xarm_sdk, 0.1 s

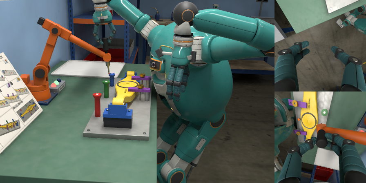R 369 -136 1093, -15 -6 -99, 97 -22 -13, 17, tips 0 -16 145, 12 20 146, -12 17 146. L 298 463 1033, 0 -1 -100, -76 -65 1, 59, tips 0 39 145, 12 -38 147, -12 -38 147. Base. Camera 727 1178 1330, -35 -87 -34, -93 37 3
right.set_servo_cartesian([368.9, -136.1, 1093.5, -172.4, 5.0, 77.8])
right.set_gripper_position(115)
right.move_thumb(0.0, -15.6, 145.0)
right.move_index(11.5, 19.7, 145.8)
right.move_middle(-11.5, 17.2, 146.2)
left.set_servo_cartesian([297.9, 463.3, 1033.5, 179.4, -0.5, -49.2])
left.set_gripper_position(401)
left.move_thumb(0.0, 38.8, 145.5)
left.move_index(11.5, -37.9, 146.9)
left.move_middle(-11.5, -37.6, 146.6)
base.move(0.0, 0.0, 0.0)

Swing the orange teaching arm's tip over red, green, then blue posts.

right.set_servo_cartesian([341.0, -184.0, 1089.7, -170.9, 5.4, 86.5])
right.set_gripper_position(16)
right.move_thumb(0.0, 8.4, 132.5)
right.move_index(11.5, -3.2, 136.8)
right.move_middle(-11.5, -0.5, 139.2)
left.set_servo_cartesian([296.3, 463.9, 1033.8, 179.4, -0.5, -49.1])
left.set_gripper_position(408)
left.move_thumb(0.0, 39.7, 145.4)
left.move_index(11.5, -38.6, 146.9)
base.move(0.1, -0.1, 0.0)
